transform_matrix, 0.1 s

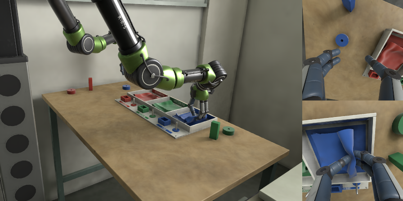R 604 -175 43, 0 0 -100, 1 -100 0, 3, tips 0 -12 144, 12 8 145, -12 8 146. L 589 388 113, -1 0 -100, 20 -98 0, 60, tips 0 39 146, 12 -37 146, -12 -38 147. Base. Camera -203 -893 513, 56 75 -35, 81 -59 4
right matrix: 1.000 0.005 0.005 0.604 0.005 -1.000 -0.001 -0.175 0.005 0.001 -1.000 0.043; gripper: 0.003; thumb: 0.000 -0.012 0.144; index: 0.012 0.008 0.145; middle: -0.012 0.008 0.146
left matrix: 0.979 0.202 -0.005 0.589 0.202 -0.979 -0.004 0.388 -0.006 0.003 -1.000 0.113; gripper: 0.060; thumb: 0.000 0.039 0.146; index: 0.012 -0.037 0.146; middle: -0.012 -0.038 0.147
base: 0.000 0.000 0.000

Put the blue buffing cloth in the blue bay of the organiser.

right matrix: 1.000 0.001 0.004 0.604 0.001 -1.000 -0.002 -0.171 0.004 0.002 -1.000 0.074; gripper: 0.028; thumb: 0.000 -0.022 0.146; index: 0.012 0.022 0.147; middle: -0.012 0.021 0.147
left matrix: 0.968 0.250 -0.002 0.598 0.250 -0.968 0.005 0.429 -0.001 -0.005 -1.000 0.083; gripper: 0.068; thumb: 0.000 0.043 0.146; index: 0.012 -0.042 0.146; middle: -0.012 -0.042 0.147
